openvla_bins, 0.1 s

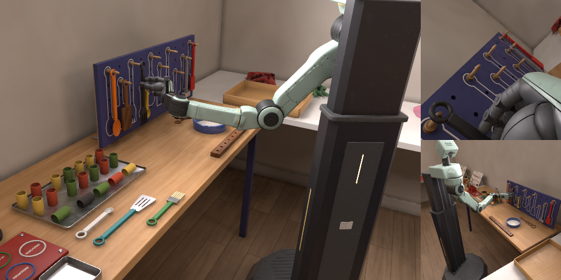R -271 -236 1654, -90 -22 37, 43 -37 83, 11, tips 20 41 149, 31 71 149, 8 71 149, -13 51 67. Base. Camera 744, 5 -91 -42

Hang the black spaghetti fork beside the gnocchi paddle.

123 127 130 128 128 128 0 128 128 128 128 128 128 128 128 128 128 128 128 128 128 128
